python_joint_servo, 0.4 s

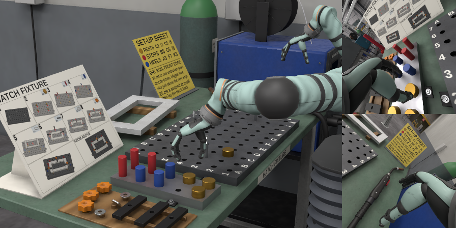R joints 19 59 31 122 112 -137 72, 407 -438 189, 0 0 -100, 100 -8 0, 81, tips 13 -10 103, 18 89 104, 3 90 105. L joints 55 93 -57 129 77 -90 122, 441 368 73, 0 -1 -100, -83 -56 0, 48, tips 13 -9 104, 18 -70 105, 3 -70 105. Torso joints 250. Base. Camera -166 1516 623, 48 -82 -32, -86 -50 0
right.servo_j([0.336, 1.031, 0.539, 2.126, 1.963, -2.394, 1.262])
right.gripper.move(0.081)
right.move_thumb(0.013, -0.010, 0.103)
right.move_index(0.018, 0.089, 0.104)
right.move_middle(0.003, 0.090, 0.105)
left.servo_j([0.957, 1.631, -1.001, 2.260, 1.341, -1.574, 2.126])
left.gripper.move(0.048)
left.move_thumb(0.013, -0.009, 0.104)
left.move_index(0.018, -0.070, 0.105)
left.move_middle(0.003, -0.070, 0.105)
torso.move(0.250)
base.move(0.000, 0.000, 0.000)

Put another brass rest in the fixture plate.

left.servo_j([0.838, 1.587, -1.047, 2.219, 1.151, -1.478, 2.151])
left.move_thumb(0.013, -0.010, 0.104)
left.move_index(0.018, -0.069, 0.106)
left.move_middle(0.003, -0.069, 0.105)
